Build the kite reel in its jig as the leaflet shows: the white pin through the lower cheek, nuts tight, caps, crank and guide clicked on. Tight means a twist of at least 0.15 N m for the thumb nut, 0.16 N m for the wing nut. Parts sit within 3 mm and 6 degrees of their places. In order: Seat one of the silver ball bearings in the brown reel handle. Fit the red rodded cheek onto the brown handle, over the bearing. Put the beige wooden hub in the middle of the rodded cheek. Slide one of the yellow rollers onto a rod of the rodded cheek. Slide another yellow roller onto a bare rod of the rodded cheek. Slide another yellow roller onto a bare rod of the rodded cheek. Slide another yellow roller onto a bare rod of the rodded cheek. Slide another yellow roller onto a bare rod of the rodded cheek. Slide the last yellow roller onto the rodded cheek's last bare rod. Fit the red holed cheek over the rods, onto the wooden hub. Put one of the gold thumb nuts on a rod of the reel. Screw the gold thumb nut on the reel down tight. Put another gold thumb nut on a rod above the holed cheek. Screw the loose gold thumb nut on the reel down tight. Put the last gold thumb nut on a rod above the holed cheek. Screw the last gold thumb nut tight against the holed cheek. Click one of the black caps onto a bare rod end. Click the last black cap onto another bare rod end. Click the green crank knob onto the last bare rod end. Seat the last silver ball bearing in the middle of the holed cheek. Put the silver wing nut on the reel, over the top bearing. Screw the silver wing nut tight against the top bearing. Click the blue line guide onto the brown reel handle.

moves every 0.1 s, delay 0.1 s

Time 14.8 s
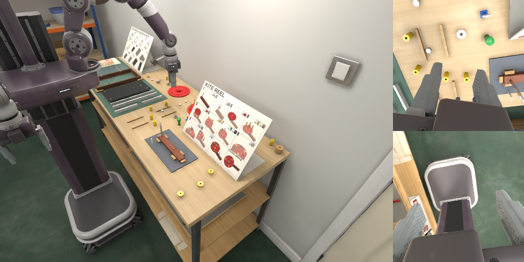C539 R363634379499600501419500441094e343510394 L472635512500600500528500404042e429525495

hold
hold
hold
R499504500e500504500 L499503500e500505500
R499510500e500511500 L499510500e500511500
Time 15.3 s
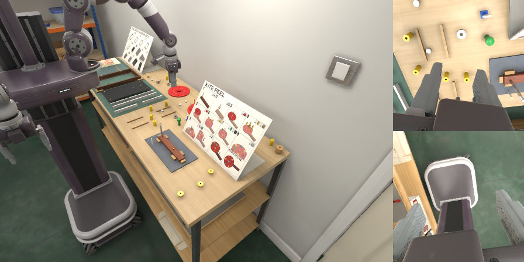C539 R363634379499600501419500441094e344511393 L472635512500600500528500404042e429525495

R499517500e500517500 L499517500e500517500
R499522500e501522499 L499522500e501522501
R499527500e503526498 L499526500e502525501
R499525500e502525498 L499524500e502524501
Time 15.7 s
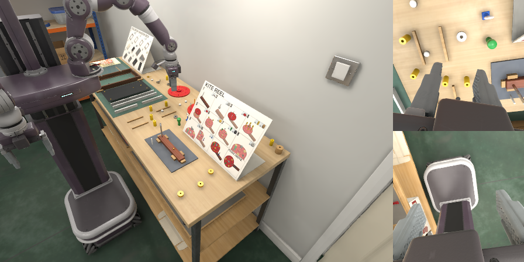C539 R363642379499600501419500441094e344521393 L472644512500600500528500404042e430535496

R499521500e500522500 L499521500e500522500
R498521500e500521500 L498520500e500521500
R498521500e500521500 L498519500e500521500
R499520500e500521500 L499520500e500521500
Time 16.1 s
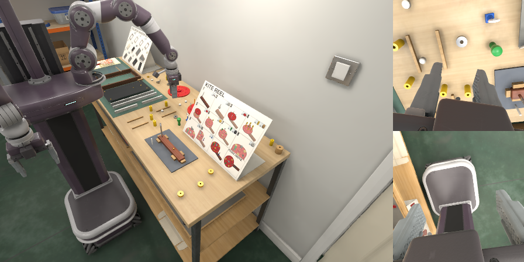C539 R363653379499600501419500441094e345530393 L472655512500600500528500404042e430544496

R499520500e500520501 L499520500e500521500
R499519500e499520501 L499519500e500520500
R499519500e499520501 L499518500e500520500
R498518500e499519501 L499517500e499520499
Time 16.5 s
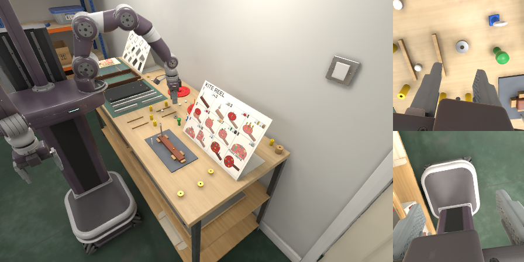C539 R363662379499600500419500441094e344539393 L472664512500600500528500404042e430553496

R498513500e497515503 L499512500e497516499
R499506500e497508503 L499505500
hold
hold
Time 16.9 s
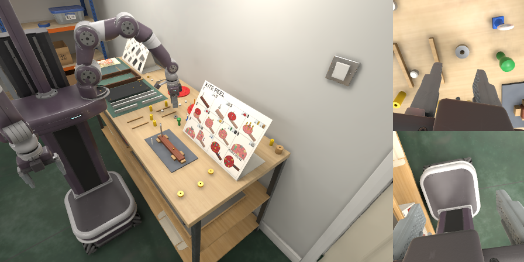C539 R363666379499600500419500441094e343543394 L472668512500600500528500404042e429558495

hold
hold
L500507498
L501514497
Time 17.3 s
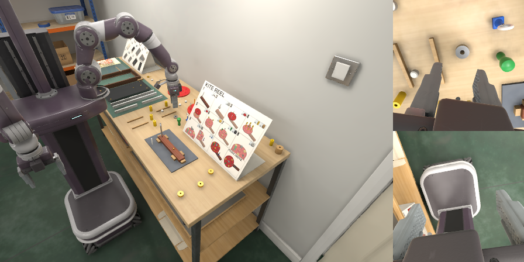C539 R363666379499600501419499441094e343543394 L472668512500600500528500404042e429558495

L501515497
L501512498
L500507499
hold
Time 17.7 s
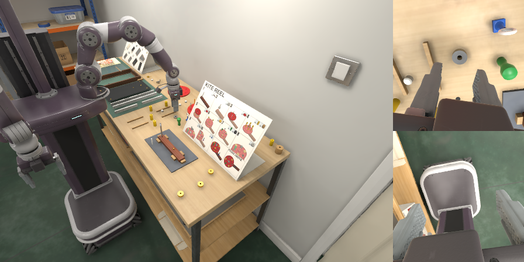C539 R363666379499600501419499441094e343543394 L473675511500600500528500404042e433562496

hold
hold
L498507499
L498516499
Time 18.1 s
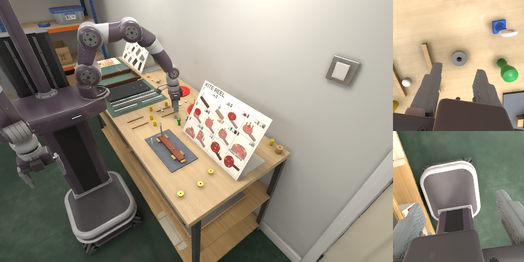C539 R363666379499600501419500441094e343543394 L473675511501600500528500404042e433563496

L499524499
L500527500
L499522500500500500500
L499513500
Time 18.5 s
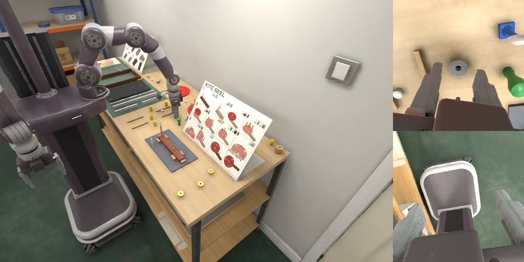C539 R363666379499600501419500441094e343543394 L473685511500600500528500404042e436569497

L498505500
hold
L499499500
L499499500500500500460
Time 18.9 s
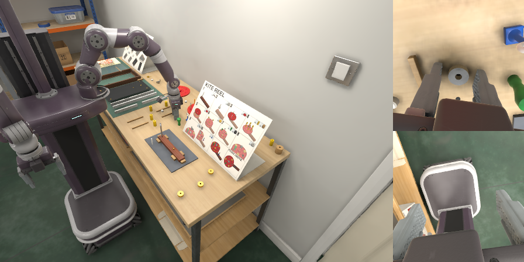C539 R363666379499600501419500441094e343543394 L472688511500600500528500404042e438572498

L499499500500500500460
L499499500500500500475
hold
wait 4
L499489500
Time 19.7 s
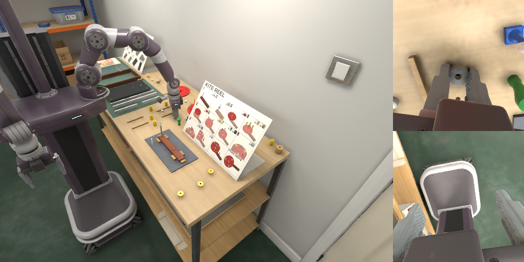C539 R363666379499600501419499441094e343543394 L472689511500600500528500404024e438572498

L499477498
L497463490500503500500
L494455480499507500500
L491460464499512500500
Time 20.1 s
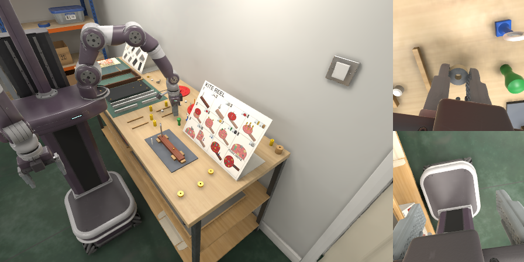C539 R363666380499600500419499441094e343543394 L472677508501600500525500403024e432561493

L488469449500516501500
L487474443500518501500
L487475442499520501500
L486475442498520501500
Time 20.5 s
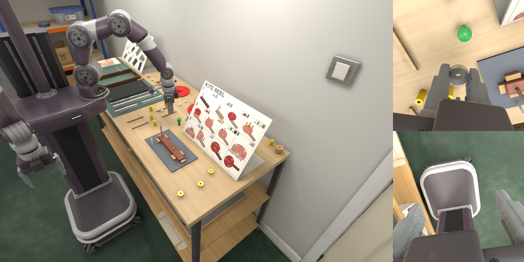C539 R363667379499600501419499441094e343543394 L468665490501600501505501400024e426552483

L486476443498519501500
L487479449499516501500
L489484458499511501500
L493495473499507501500
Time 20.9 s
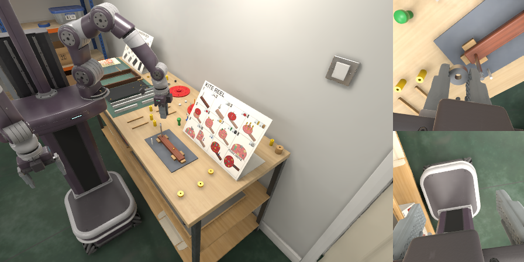C539 R363667379499600501419499441094e343543394 L463654464500600501476501403024e416544470

L496504487499504500500
L498505496499502500500
L499501499
hold
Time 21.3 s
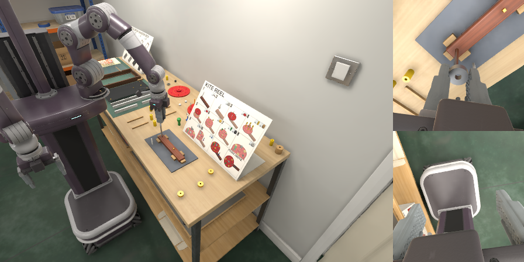C539 R363667379499600501419499441094e343543394 L461655458500600500471500404024e417545469

hold
L494504503
L490508505
L493508504
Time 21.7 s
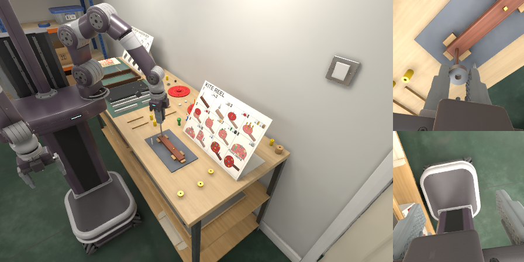C539 R363667379499600501419500441094e343543394 L460657459500600500470500405024e417546469

L497506502
L499508501
R499499500 L499510500
L499511500
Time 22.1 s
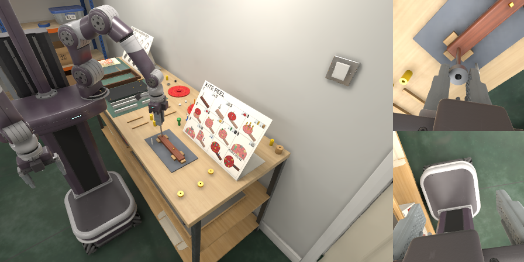C539 R363666379499600501419500441094e343543394 L459661459500600500470500405024e418547469

L499510500
L499506500
hold
hold
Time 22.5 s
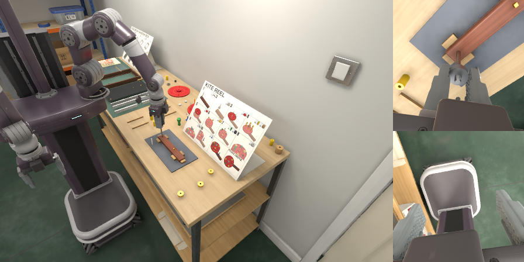C539 R363666379499600501419500441094e343543394 L459665459500600500470500404024e421550468

hold
L499505501
L499513501
L499521500
L499527500
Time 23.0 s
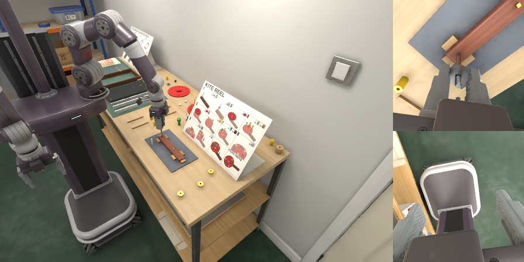C539 R362666379499600501419500441094e343543394 L459667460499600500470500405024e422551468

L499527500
L499523500
L499515500
L499508500
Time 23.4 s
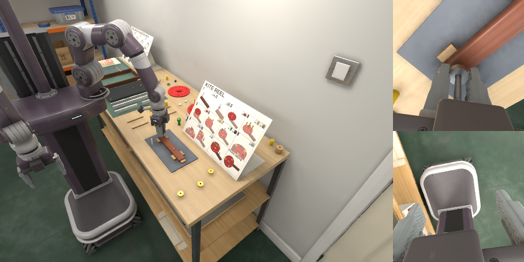C539 R363666379499600501419500441094e343543394 L459680459499600500470500404024e429560466

L499503500
L499501500
hold
hold
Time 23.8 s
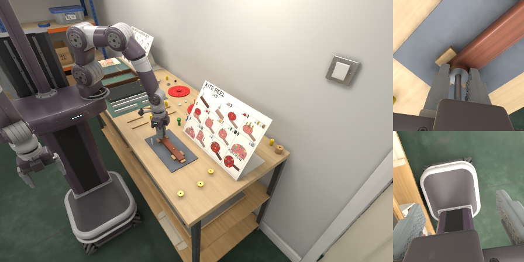C539 R363666379499600501419500441094e343543394 L459682459500600500470500404024e430561466

L499499500500500500514
L499499500500500500511
hold
hold
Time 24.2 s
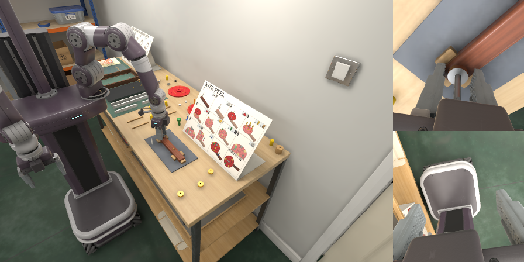C539 R363666379499600501419500441094e343543394 L459682459499600500470500404035e430561466

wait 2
L499490501
L499478501
L498462501
L499449501
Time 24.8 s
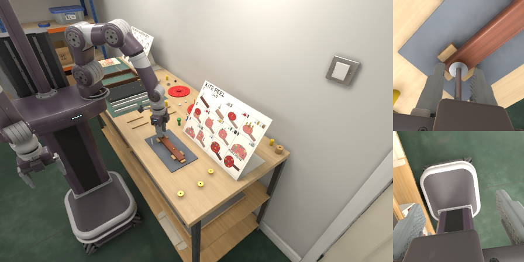C539 R363666379499600501419499441094e343543394 L459675460500600500470500405035e428558467

L500443504500498500500e469468510
L503447511500495501500e472475512
L510472529500489501500
L519499547500484501540
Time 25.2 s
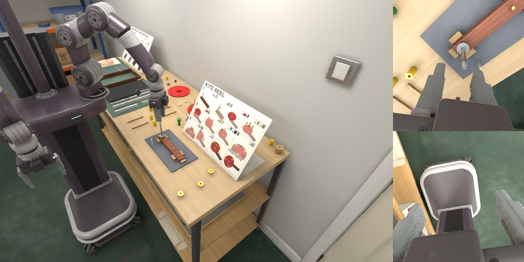C539 R362666379499600501419500441094e343543394 L461653463501600500476500403035e415545471

L525512554500481501540
L527515554501479500538
L529514553501477499500
L531512552501476499500
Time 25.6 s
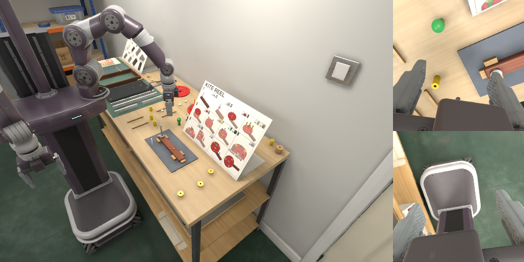C539 R363666379499600501419500441094e343543394 L471659485499600499505499400082e423549480

L533511551501476500500
L535511549502477499500
L536511548502478499500
L535510546501480499500
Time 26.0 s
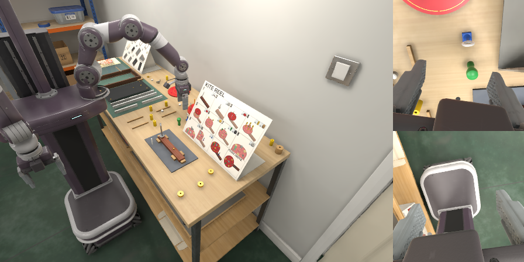C539 R363666379499600501419500441094e343543394 L488664509499600499543500410082e438562494

L530510540501484499500
L524511532501488499500
L514511520501493498500
L505511508501496498500
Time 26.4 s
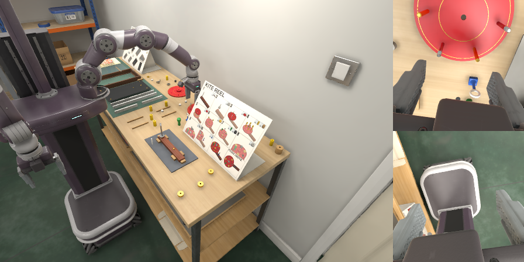C539 R363666380499600501419500441094e343543394 L499669523499600499559500419082e445573502

L501507502
hold
hold
hold
L499508500500501500500
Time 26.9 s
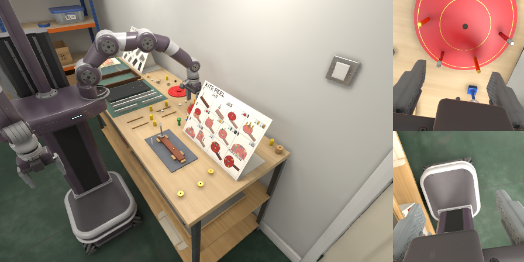C539 R363666379499600501419500441094e343543394 L499671524500600500560500420082e446575502

L499519499
L499529499
L499532500
L499526500
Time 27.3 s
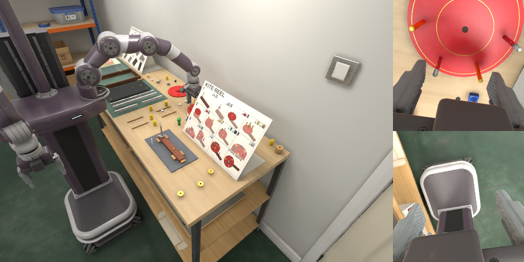C539 R363666379499600501419500441094e343543394 L499681523500600500559500419082e448583503

L499516500
L499506500
hold
L498499500
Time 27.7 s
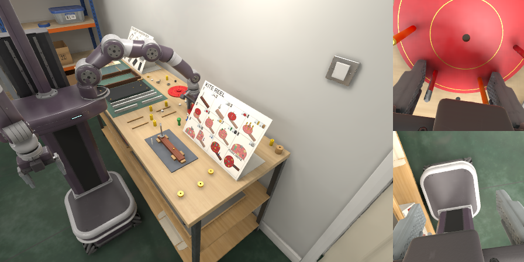C539 R363666379499600501419500441094e343543394 L500688523500600500559500419082e449586503

L499499500500500500460
L499499500500500500460
L499499500500500500460
L499499500500500500490
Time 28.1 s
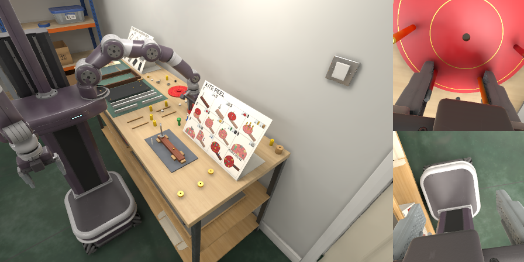C539 R363666379499600501419500441094e343543394 L500688523500600500559500419063e449586503

L499499500500500500490
L499499500500500500490
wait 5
L498489500
L498478500500499500500
L499467502500492500500
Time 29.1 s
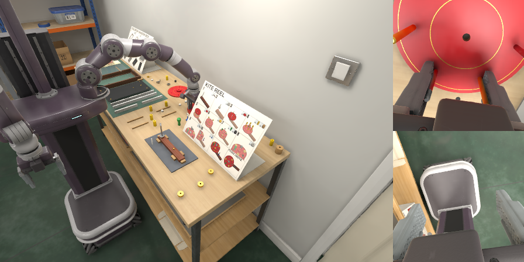C539 R363666379499600501419499441094e343543394 L499685523500600500559500420063e449585503

L498463504500483500500
L498468507500473499500
L497478509500466500500
L497485510500463500500
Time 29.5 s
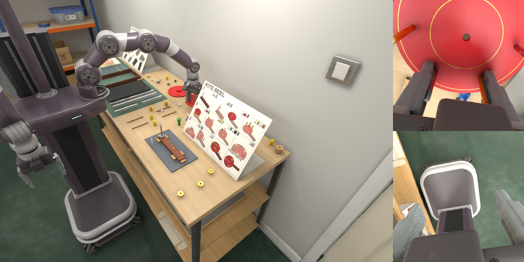C539 R362666379499600501419500441094e343543394 L499672525500600500582500442063e446576503

L497488511500462499500
Re499500500 L496489512500462499500e500491507
Re499500501 L496490512500463500500e501491507
L496490512500464500500
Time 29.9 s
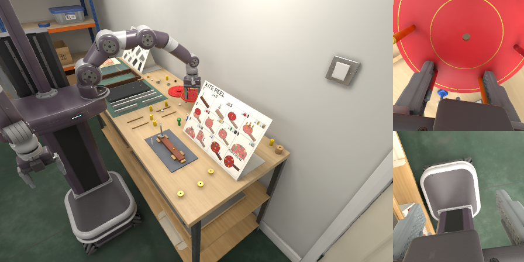C539 R363666379499600501419500441094e343543394 L497667531500600499600500503063e445571506

L496490512501464499500
L496490511501469499500
L496491510500475500500
L497492509500482500500
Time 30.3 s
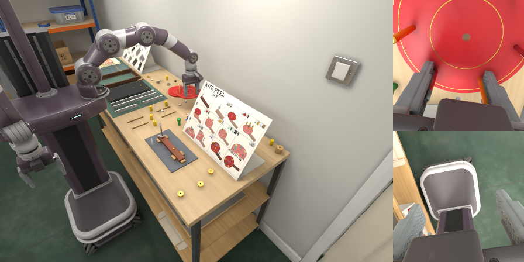C539 R363666379499600501419499441094e343543394 L496664535500600500589500545063e444570508

L497494506501488500500
L498496503501494500500
hold
hold
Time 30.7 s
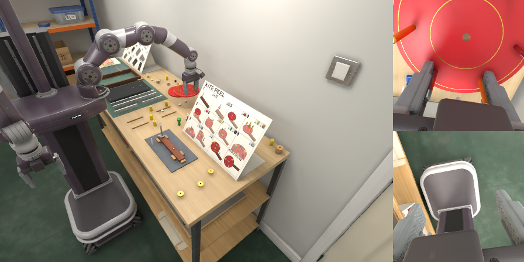C539 R363666379499600501419499441094e343543394 L496663538500600500581500559063e443569509

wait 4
L498498499
hold
hold
hold
R499497500e499500500 L499496500e503496501
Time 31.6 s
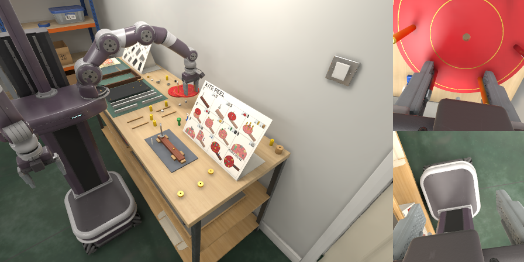C539 R363666379499600501419499441094e343543394 L496663537500600500581500559063e443569509

R499491500 L499489500e503489501
R499482500e503482499 L499481500e501482501
R499477500e504476498 L499476500e501478501
R498477500e502477499 L498475500e501478501
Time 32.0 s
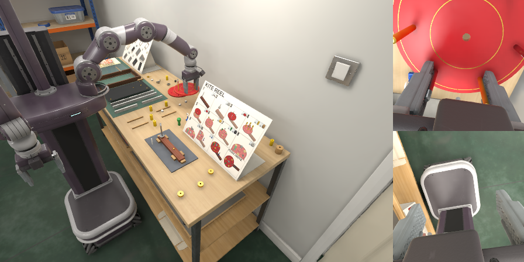C539 R363662379499600500419499441094e343539394 L496658537500600500581500559063e443564509

R498481500e501481500 L498479500e500482500
R499488500e500488501 L498486500e500490500
R499495500e500496501 Le500498500
Re500500501
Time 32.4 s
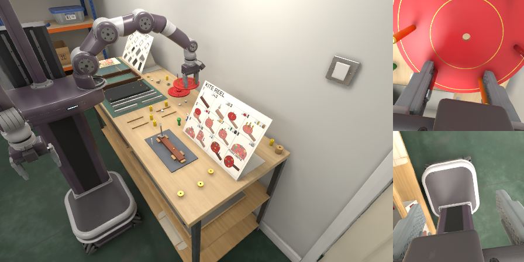C539 R363654380499600500419500441094e343531394 L496650537500600500581500559063e443556509

hold
hold
hold
B503498502
B508495506
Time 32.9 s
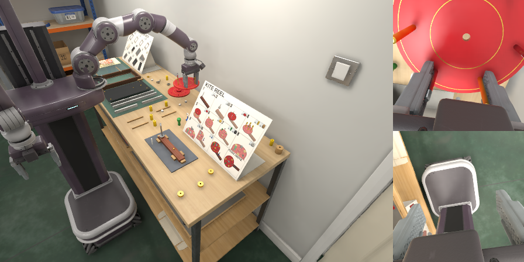C539 R363654380499600501419499441094e343531394 L496650537500600500581500559063e443556509

B513493509
B516491511
B520489514
B525486517
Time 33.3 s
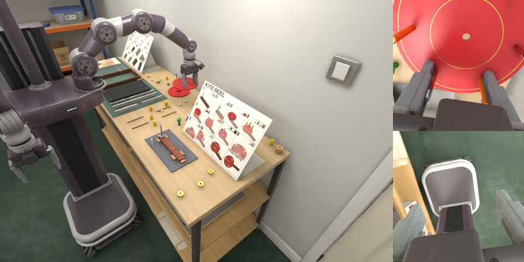C539 R366654374499600500421499439094e347531386 L494650535500600500579500561063e442556505

B529484520
B532482523
B536480525
B540478527
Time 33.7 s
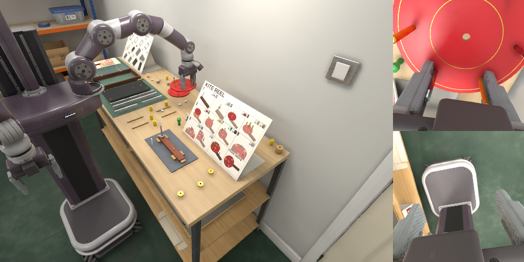C539 R372654363499600500424499435094e352531375 L491650531500600500576500565063e441556499

B543476530
B546475533
B549473534
L500499499 B552472536
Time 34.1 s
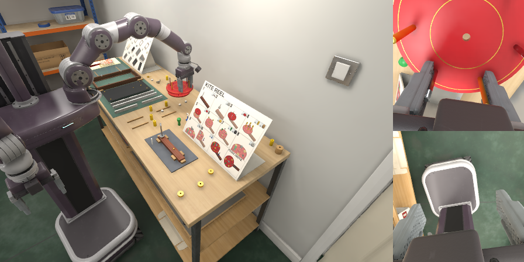C539 R384654345499600500431499428094e363531356 L487650524500600500570500572063e441556487

B555470538
B557469539
B559468541
B561468543
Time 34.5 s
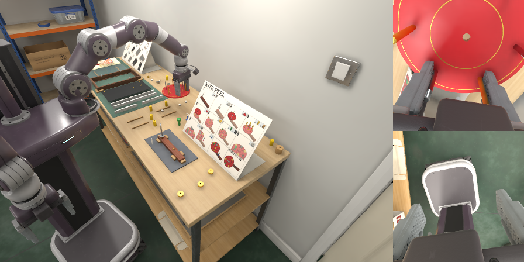C539 R401654325499600500439499421094e379531333 L484650514500600500561500579063e441556472

B563467543
B564466544
B564466544
B565465545
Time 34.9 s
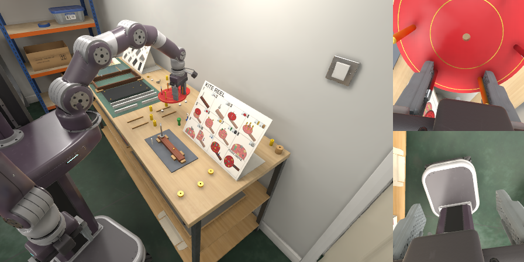C539 R427654302499600500452499412094e407531304 L480650501500600500548500588063e445557451

B566465545
B567465546
B566465545
B565466545
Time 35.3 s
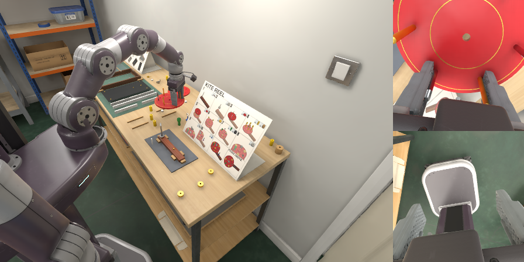C539 R454654284499600500464500407094e433531283 L479650489500600500536500593063e451557434

B564466544
B563466544
B562467543
B560468542
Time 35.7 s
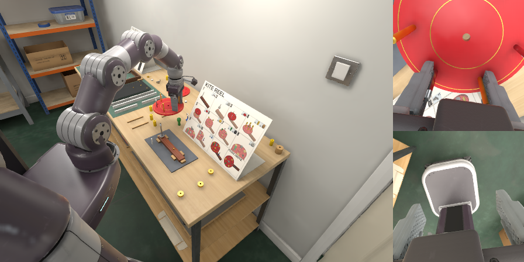C539 R478654272499600500476499403094e455531270 L479650478500600500524500597063e457557423

B558469540
B556470539
B554471537
B551472535
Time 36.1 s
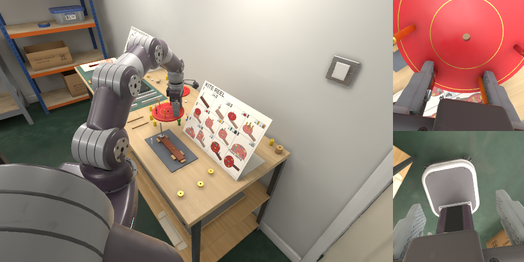C539 R509654261499600500489499401094e488531255 L481650466500600500511500599063e468557407

B548474533
B545476531
B542477529
B537479527
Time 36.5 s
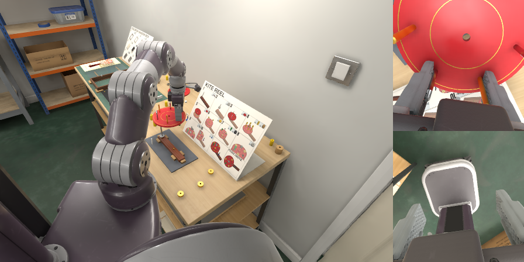C539 R529654257499600500498500400094e506531250 L483650458500600500502500600063e474557399

B534481524
B531483521
B527485519
B522488516
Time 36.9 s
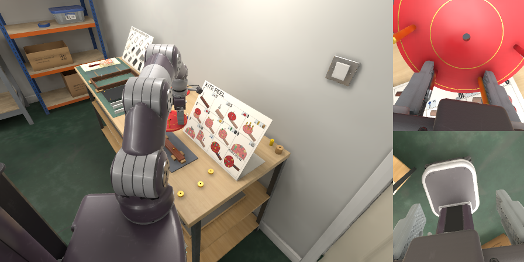C539 R548654254499600499506500400094e527531245 L486650451500600500494500600063e482557391

B518490513
B514492510
B510494507
B506497504
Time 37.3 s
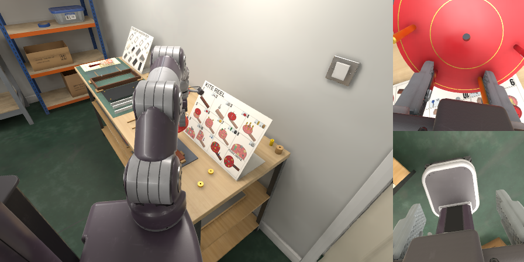C539 R556654254499600499510499400094e533531244 L487650449500600500490500600063e484557389

hold
hold
hold
hold
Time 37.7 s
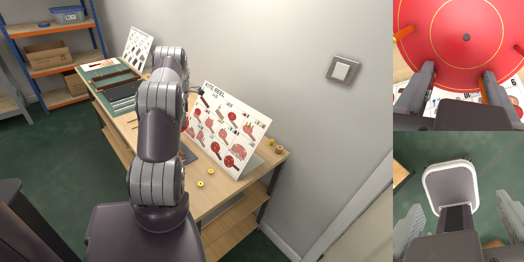C539 R557654254499600499510499401094e535531244 L487650448500600500490500599063e485557388

hold
hold
B504500504
B513501513
